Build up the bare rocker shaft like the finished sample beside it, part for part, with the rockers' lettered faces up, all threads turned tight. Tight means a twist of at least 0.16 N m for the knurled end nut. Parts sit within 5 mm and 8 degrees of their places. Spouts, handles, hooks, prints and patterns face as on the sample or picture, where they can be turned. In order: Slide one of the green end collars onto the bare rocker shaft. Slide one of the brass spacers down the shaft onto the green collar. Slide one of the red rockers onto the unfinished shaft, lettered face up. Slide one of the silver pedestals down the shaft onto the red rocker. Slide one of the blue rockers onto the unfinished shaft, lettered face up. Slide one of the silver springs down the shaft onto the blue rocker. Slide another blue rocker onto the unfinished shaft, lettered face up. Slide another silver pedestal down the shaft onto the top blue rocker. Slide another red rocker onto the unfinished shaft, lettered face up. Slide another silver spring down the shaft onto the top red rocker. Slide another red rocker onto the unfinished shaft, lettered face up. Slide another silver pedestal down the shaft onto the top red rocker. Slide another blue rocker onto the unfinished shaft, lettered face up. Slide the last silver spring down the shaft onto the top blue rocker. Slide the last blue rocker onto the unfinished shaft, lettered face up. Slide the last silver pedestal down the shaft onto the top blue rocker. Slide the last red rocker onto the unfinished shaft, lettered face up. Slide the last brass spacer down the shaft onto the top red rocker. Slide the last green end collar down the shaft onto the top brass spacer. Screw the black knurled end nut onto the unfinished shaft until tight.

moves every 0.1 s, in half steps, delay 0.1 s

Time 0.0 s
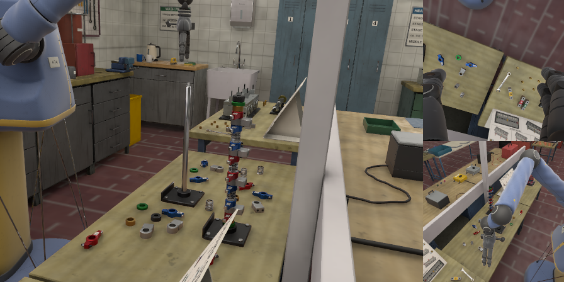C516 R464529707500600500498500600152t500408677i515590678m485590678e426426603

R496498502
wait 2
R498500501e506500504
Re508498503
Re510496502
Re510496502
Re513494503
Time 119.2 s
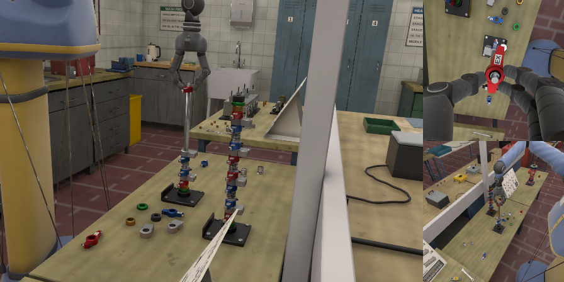C516 R481546577500600501401500516021t500478676i515524678m485518677e437430484

R497532495533500503500e423542441
R497532495538500503500
R500532496540500504500
R500534496538500505500
R500534496533500503500i500489496m500499500
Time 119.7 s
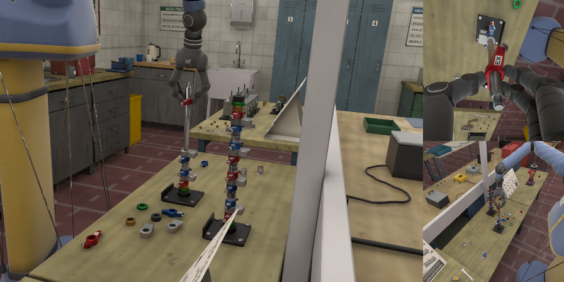C516 R481556576495596528401491514020t500478676i515524678m485517677e421441471

R499534498528500502500
R498538501518500500500
R498546501t500507498m500498499
R498566501e512522505
R499582503e519526511
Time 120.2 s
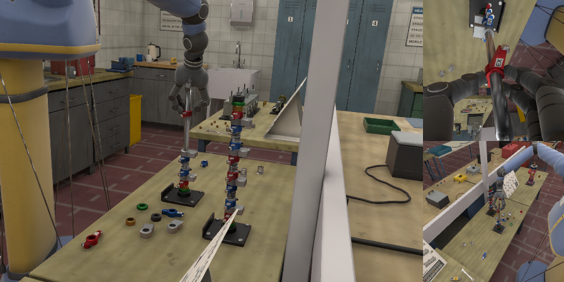C516 R481567576493588546402486512019t500478676i515524678m485516677e413450467

R498592501e525534514
R496594502
R496580502
R496562502
R496534502
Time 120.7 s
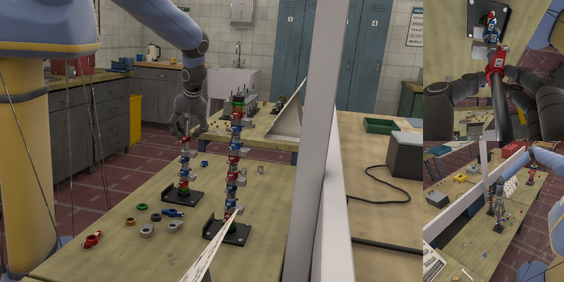C516 R481588576493588547402486511019t500478676i515524678m485515676e419458471

R498516501
hold
hold
hold
Rt500504499i500494498
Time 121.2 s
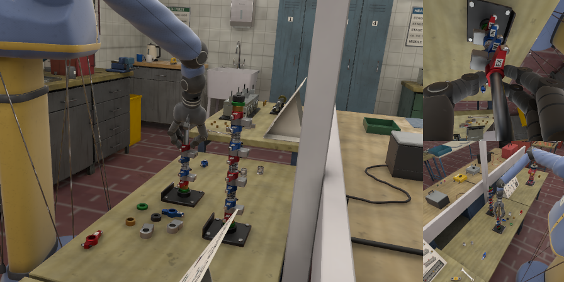C516 R481596576493588547402486512019t500478676i515524678m485515676e420461471

Rt500499500i500499500
R496498502t500498500i500501500m500502500
Rt500497500i500503500m500503500
Rt500497500i500504500m500505501
R499496503t500493500i500508500m500511501
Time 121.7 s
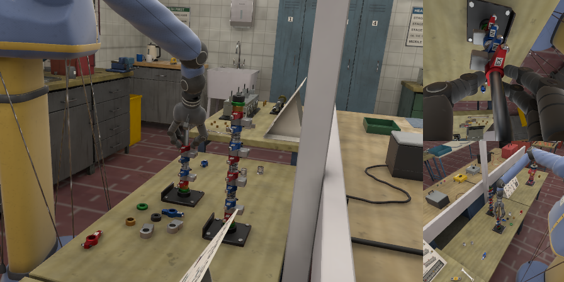C516 R481596576493588547402486512023t500476677i515526678m485516676e420461471

Rt500491500i500507500m500514501
Rt500492500i500504500m500512501
Rm500508501
hold
hold
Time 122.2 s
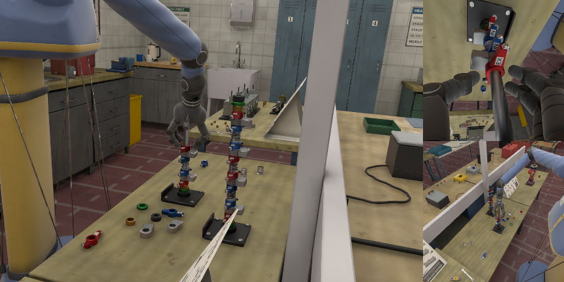C516 R481596576493588547402486512044t500466677i515533678m485531677e420461471

hold
R494482483498500501500
R487468462496500500500
R484466429493500499500e449472470
R490474411490500498500e455476474
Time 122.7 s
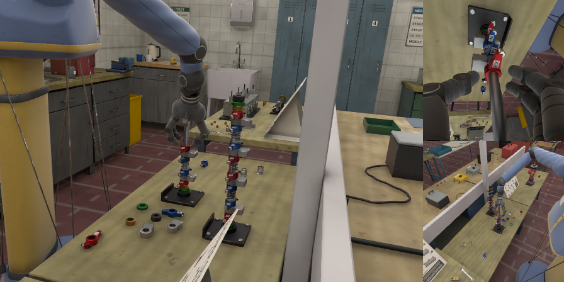C516 R480593571493589545402487512045t500465677i515533678m485533678e416459469

R536486430488500499500e504484500
R587500472486500498500t500504500i500496500m500496500e566492534
R615514523484500499500t500503499i500497499m500498500e610500563
R617518557481500498500t500503500i500496500m500498500
R610518579480500497500t500503500i500497500m500499500
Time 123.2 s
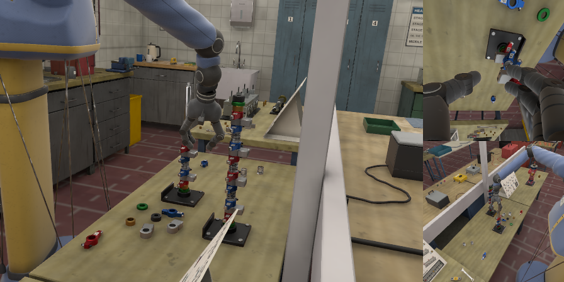C516 R493592559495593536402489513041t500468676i515531678m485531678e423455472

R598522587482500496500t500506499i500495499m500496499
R593522594482500496500t500501500i500499500m500499500e617514606
R584526599482500496500i500501500e615514616
R583530606482500496500
R578532609482500496500
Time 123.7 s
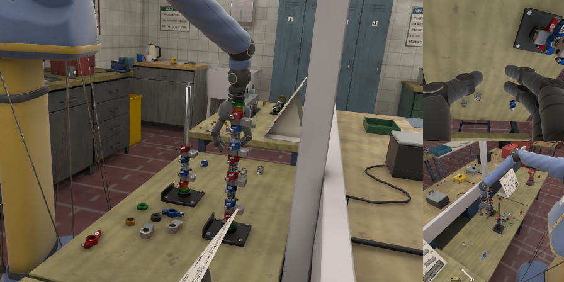C516 R522599583496598520401493515035t500471676i515528678m485529678e454458498

R568536611482500496500t500499500
R560542613482500496500
R550546616484500495500e570538646
R542550618487500496500e560542649
R530556617488500495500e546548643
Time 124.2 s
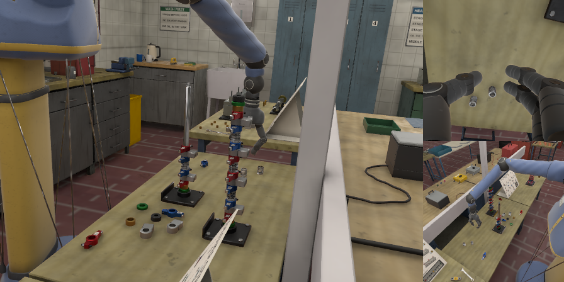C516 R539611612498600505401497515037t500470676i515529678m485529678e477466535

R519564616491500496500
R505566607
R494566599
R487558572499500498500
R484546548
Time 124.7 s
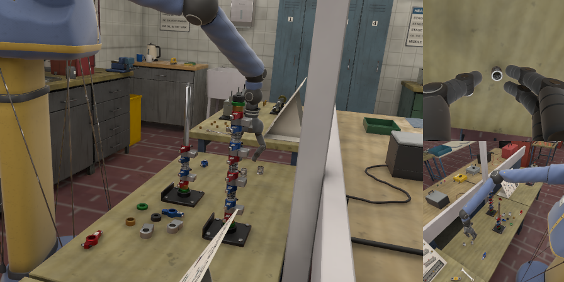C516 R543628639499600500401499515037t500470676i515529678m485529678e484480567

R489524523
hold
hold
hold
R499518503
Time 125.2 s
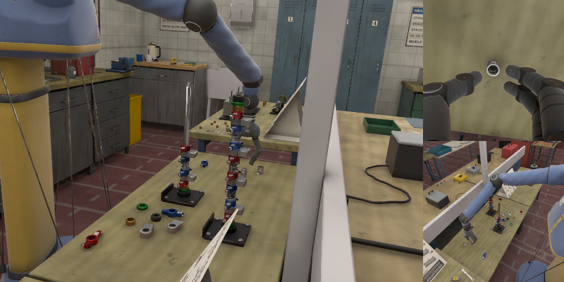C516 R541633644500600500401500515037t500470676i515529678m485529678e484485573

R502538504
R499544503
R499534503
R498522501
R496514502
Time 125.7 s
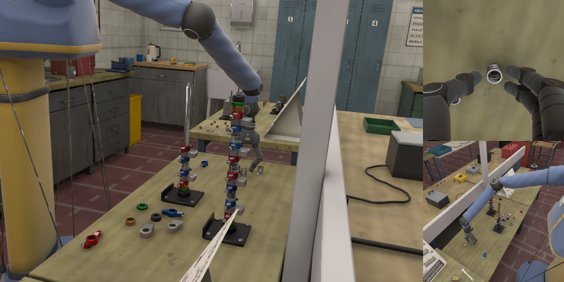C516 R542642644499600500401499515037t500470676i515529678m485529678e483491577

hold
hold
Rt500503500i500496500m500497500
R498498501t500511500i500488500m500489500
Rt500511500m500489500
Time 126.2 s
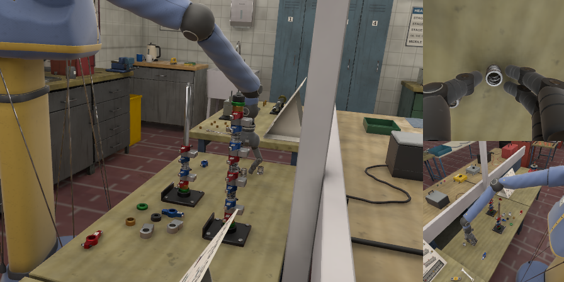C516 R542643644500600500401500515036t500470676i515528678m485529678e483492578

Rt500511500i500489500m500489500
Rt500500499i500499499m500501500
Rt500502498i500497498m500502499
Rt500503497i500496497m500502499
Rt500506498i500494498m500498499
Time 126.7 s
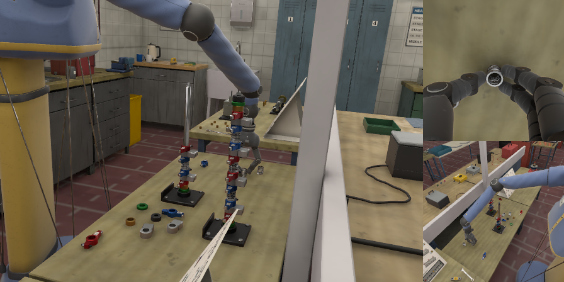C516 R542643644500600500401500515021t500477676i515522678m485520677e482493578

hold
hold
R498488501t500504499i500493498
R497478499
R493462495e507474487
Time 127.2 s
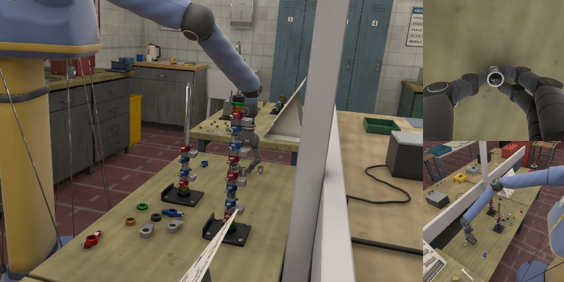C516 R542642644500600500401500515019t500479676i515522678m485518677e483492578

R483446488
R471422474
R458404456
R447394444
R441396438
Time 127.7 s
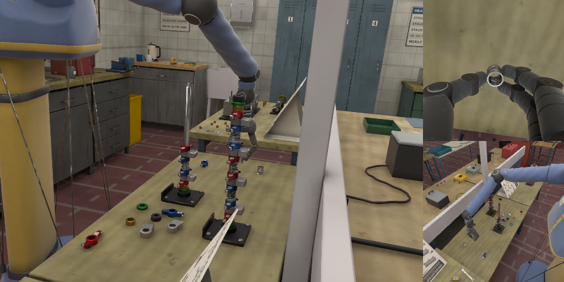C516 R535624636501600500401501515019t500479676i515522678m485518677e484480563

R438394435e483428405
R439394437e479428410
R441394438e473430413
R441394438e466436412
R441390438e465432417
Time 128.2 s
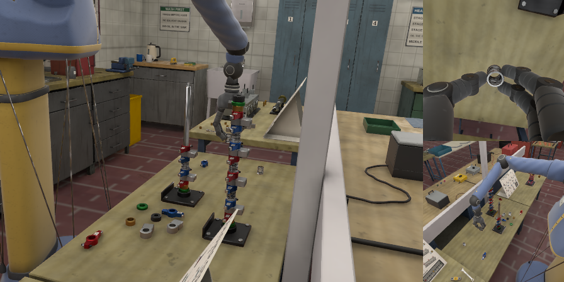C516 R521599621501600500401501515019t500479676i515522678m485518677e478460536

R442390440
R442390440
R443388441
R441390442e448436428
R441388442e441434429
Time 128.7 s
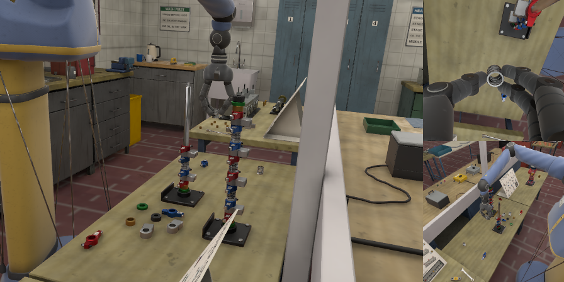C516 R504568603501600501401501515019t500479676i515522678m485518677e466442513

R441390442e436436432
R439396441
R444394443
R445404445e432458441
R452426455e441442458
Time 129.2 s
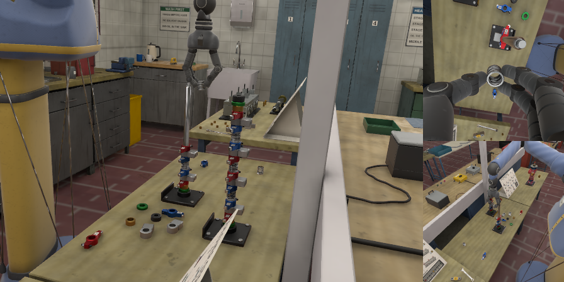C516 R489540587501600501401501515019t500479676i515522678m485518677e448426494

R463450467e455434478
R478474484e473456491
Re489484496
hold
hold
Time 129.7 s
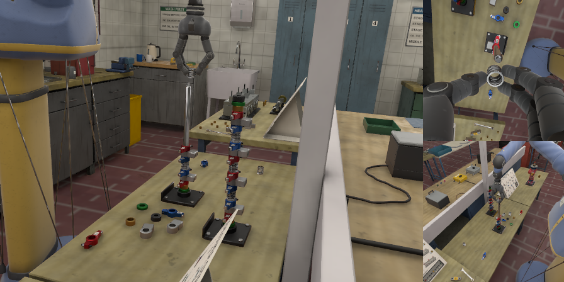C516 R483532581500600500401500515019t500479676i515522678m485518677e438414489

R490496489
R484498477
R484500477
R488504486
R494508496
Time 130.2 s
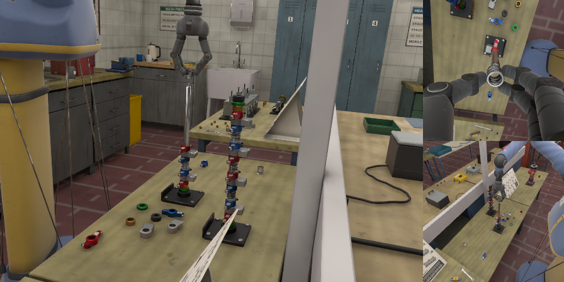C516 R481532577500600500401500515019t500479676i515522678m485518677e434415485

R497514504
R497520504
R496524502
R496524502
R496528502
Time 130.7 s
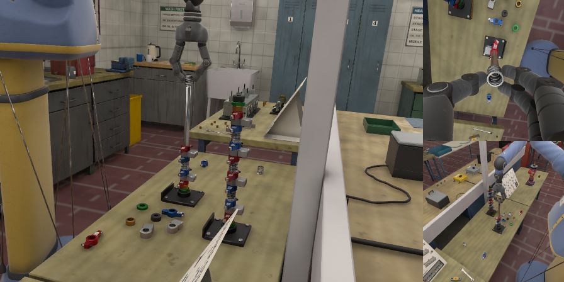C516 R481538576500600500401500515019t500479676i515522678m485518677e435418485

R496546502
R497562504502500499500e508536498
R498556501512500501500e482540478
R499538498523500502500
R496528493533500503500
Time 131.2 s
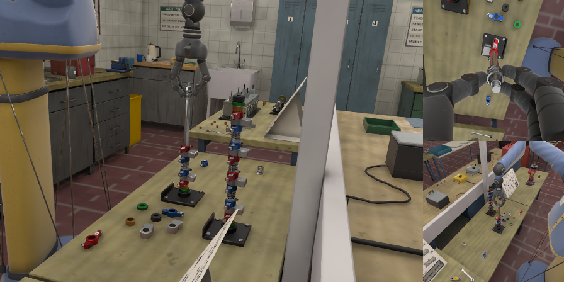C516 R481551576499600505401498515019t500479676i515522678m485518677e436425484

R498526492539500505500
R499528494540500504500
R500528496538502505500
R500530496534502505500
R501532497528500502500
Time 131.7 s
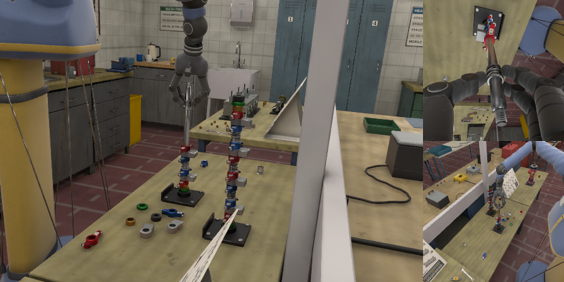C516 R481559575494593537402488513019t500478676i515521678m485518677e418439470

R500542500518500500500e479524486
R498554501
R499578503
R496598502i500493498m500497499
R498594501
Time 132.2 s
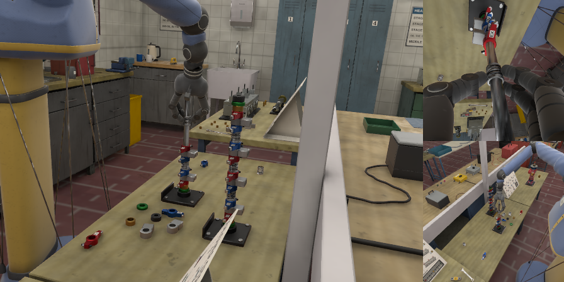C516 R481572575493588546402486512019t500478676i515521678m485519677e416447468

R498572501e522530511
R496546502
R498522501t500503499i500495498m500498499
Rt500501500i500498500m500499500
Rt500499500i500501500m500501500
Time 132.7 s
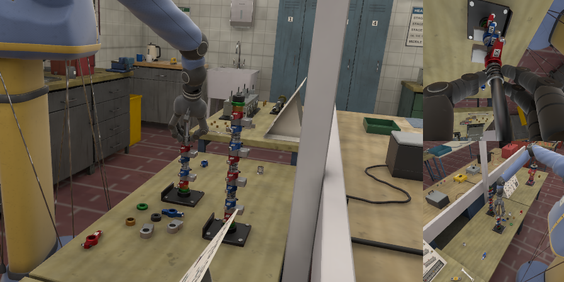C516 R481590575493588546402486512019t500478676i515521678m485519677e421454471

Rt500498500i500502500m500502500
Rt500497500i500503500m500504500
Rt500496500i500504500m500504500
Rt500490500i500510500m500512500
Rt500491500
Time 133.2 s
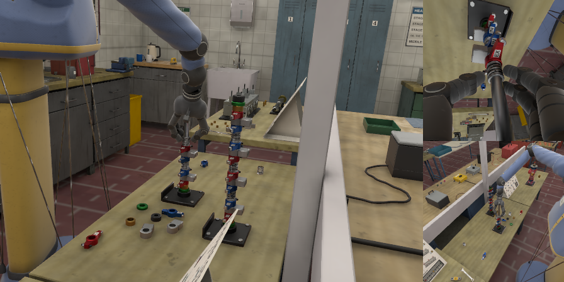C516 R481590575493588546402486512026t500475676i515525678m485523677e421454471

Rt500493500
hold
hold
hold
R494492480497496499500
R492488453496490500500
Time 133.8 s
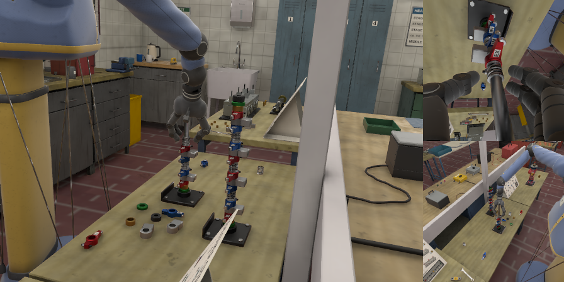C516 R481590575493588546402486512045t500465676i515533678m485533678e421454471

R488496423493484499500
R485510400489478497500e469502482
R487520386485472497500e476506488
R488528380482468496500t500502500i500498500m500498500e487506493
R496534381481464494500m500499500e489512496
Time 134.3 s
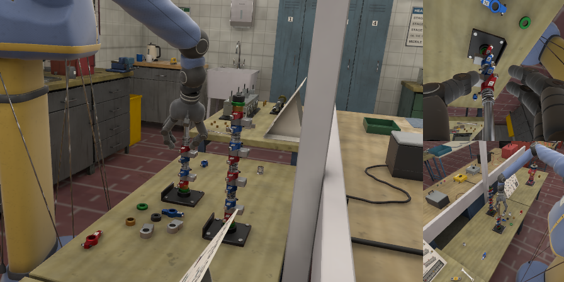C516 R478592553488592538401489496046t500465676i515534678m485533678e413453467

R502538380482462491500m500498500
R509540381481460489500t500502499i500498499
R519538383481458489500t500500501i500499500
R527542385480458488500
R535542388484458486500t500499501e519500511
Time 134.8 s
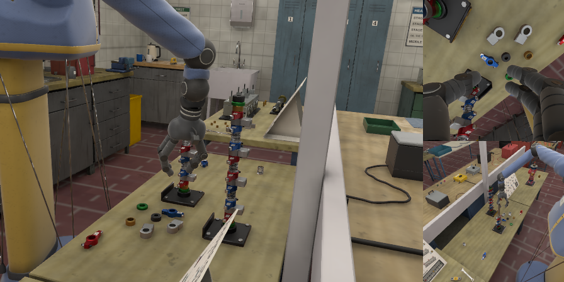C516 R480603520486597519407493464041t500468676i515531678m485531677e412454466

R539542388486458485500i500501500
R544538388486458485500
R543540386487458484500
R544538388490460485500
R542538384493462486500e520518512
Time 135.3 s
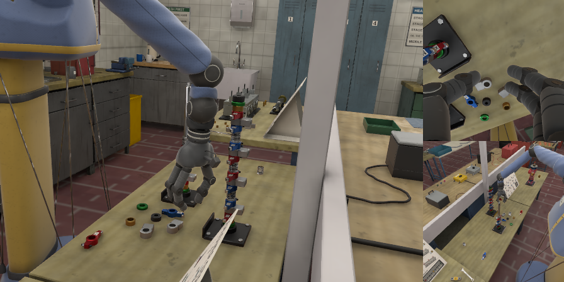C516 R490614489493600504427498432042t500467677i515532678m485531677e415456468

R539538383495464489500e530522519
R539538382496468493500e540530527
R537538383498470496500
R530536386496476497500
R524536393496484497500
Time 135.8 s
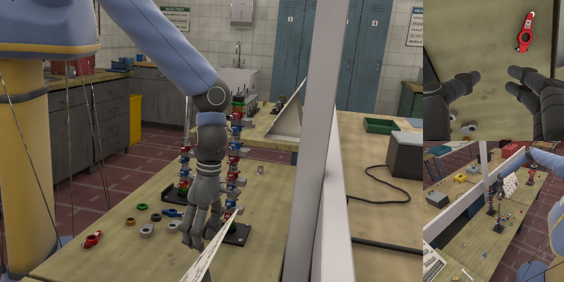C516 R501626458499600501451501413042t500467677i515532678m485531677e423462473

R515532416496492497500
R509524444e522566529
R504512473
R499502494499500498500
R499496503
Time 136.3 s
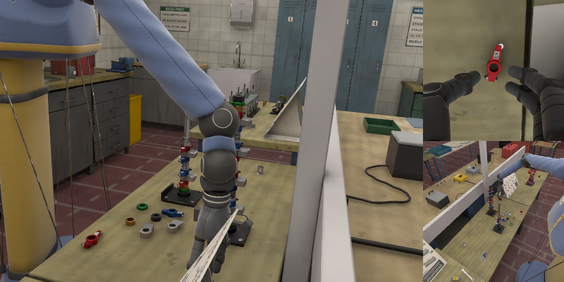C516 R505634438499600500458500409042t500467677i515532678m485531677e429474479

hold
R499500503
R497516504500502500500e512538519
R496534505500504500500e510558524
R493540504e511564526
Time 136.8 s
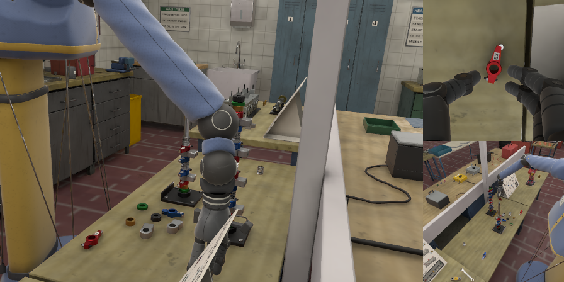C516 R506635438500600500458500409042t500467677i515532678m485531677e429476480

R496534502
R497522504
R497512504
R496502502
hold
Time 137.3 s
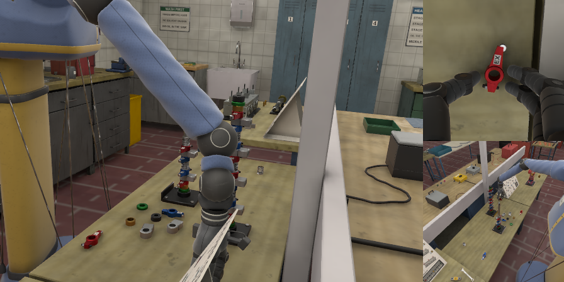C516 R505644438500600501457500410042t500467677i515532678m485531677e431484483

hold
Rt500509500i500492500m500493501
Rt500513500i500488500m500489501
Rt500513499i500488500m500489500
Ri500488500m500487500
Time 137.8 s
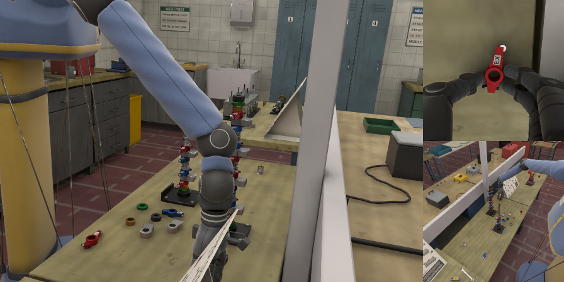C516 R505645439500600500457500410026t500476677i515524678m485524679e431485483

Rt500503499i500498499m500499499
Rt500506497i500495497m500500498
Rt500511495i500493496m500498497
Rt500510496m500496498
Ri500490497m500495499
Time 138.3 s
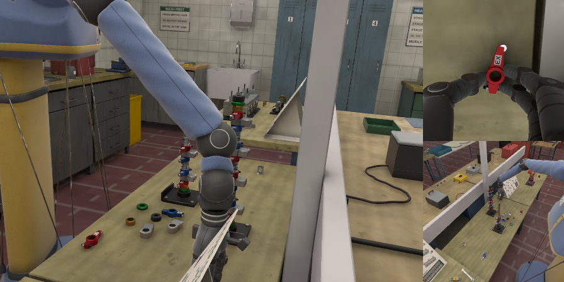C516 R505645439500600500457500410022t500478676i515524678m485520677e431485483

hold
hold
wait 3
R497492504
hold
R498494501
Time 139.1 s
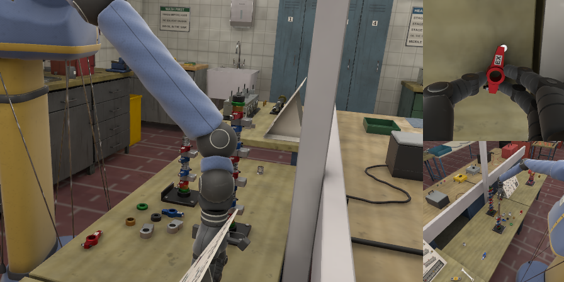C516 R505645439500600500457500410021t500479676i515525678m485520677e431484483

hold
R496494502
R497486504
R497478504
R494464514
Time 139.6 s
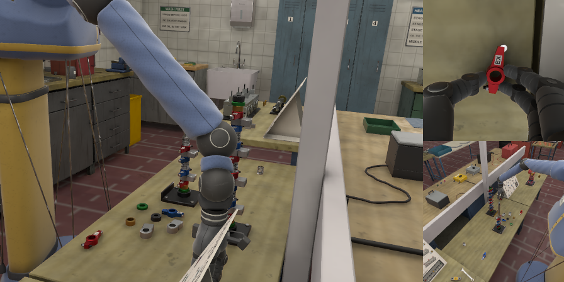C516 R505644439500600500457500410021t500479676i515525678m485520677e430484483

R489450528
R484432553
R479420574
R477412588
R477410595
